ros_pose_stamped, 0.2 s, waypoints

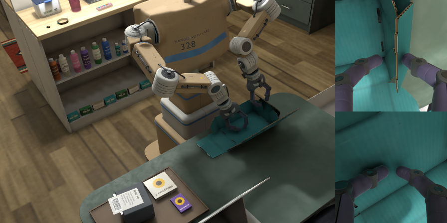R 424 -22 21, 28 36 -89, 31 84 44, 9, tips 0 -12 144, 0 14 147. L 420 106 104, 20 25 -95, 2 97 26, 25, tips 0 22 146, 0 -20 147. Base. Camera 1356 -911 1196, -67 38 -64, 55 83 -9
right_pose: {position: {x: 0.4235, y: -0.0218, z: 0.0210}, orientation: {x: 0.189, y: 0.953, z: 0.212, w: 0.107}}
right_gripper: {position: 0.0091}
right_thumb: {thumb_x: 0.0000, thumb_y: -0.0116, thumb_z: 0.1439}
right_index: {index_x: 0.0000, index_y: 0.0141, index_z: 0.1468}
left_pose: {position: {x: 0.4204, y: 0.1060, z: 0.1042}, orientation: {x: 0.023, y: 0.986, z: 0.130, w: 0.099}}
left_gripper: {position: 0.0254}
left_thumb: {thumb_x: 0.0000, thumb_y: 0.0223, thumb_z: 0.1457}
left_index: {index_x: 0.0000, index_y: -0.0197, index_z: 0.1467}
base: {forward: 0.0000, left: 0.0000, turn_left: 0.000}

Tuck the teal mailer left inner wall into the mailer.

right_pose: {position: {x: 0.4223, y: -0.0234, z: 0.0103}, orientation: {x: 0.189, y: 0.954, z: 0.209, w: 0.106}}
right_gripper: {position: 0.0360}
right_thumb: {thumb_x: 0.0000, thumb_y: -0.0386, thumb_z: 0.1509}
right_index: {index_x: 0.0000, index_y: 0.0140, index_z: 0.1470}
left_pose: {position: {x: 0.4210, y: 0.1015, z: 0.1008}, orientation: {x: 0.023, y: 0.986, z: 0.130, w: 0.099}}
left_gripper: {position: 0.0475}
left_thumb: {thumb_x: 0.0000, thumb_y: 0.0377, thumb_z: 0.1451}
left_index: {index_x: 0.0000, index_y: -0.0282, index_z: 0.1467}
base: {forward: 0.0001, left: 0.0002, turn_left: 0.000}
